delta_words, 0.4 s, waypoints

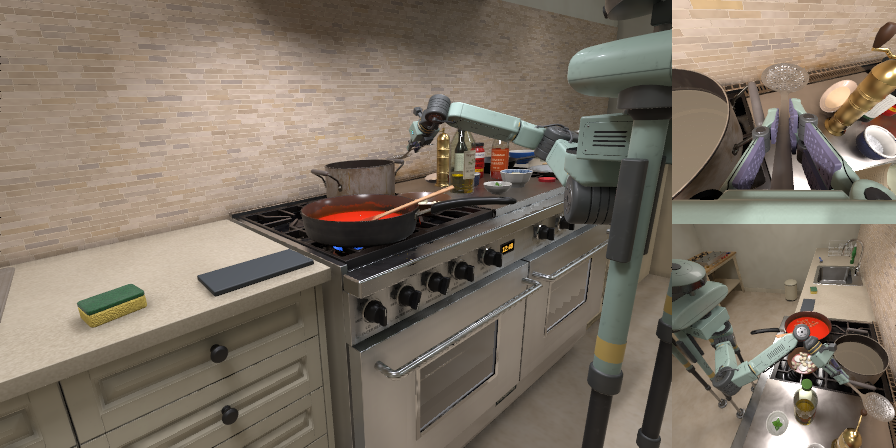R 280 117 1410, -15 51 85, 97 -11 23, 13. Base. Camera 1224, -2 27 96, 100 6 0

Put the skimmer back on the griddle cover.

R right 28 down 93 away 11 tipaway 6 ccw 10 tipleft 8 close 13 B500500500
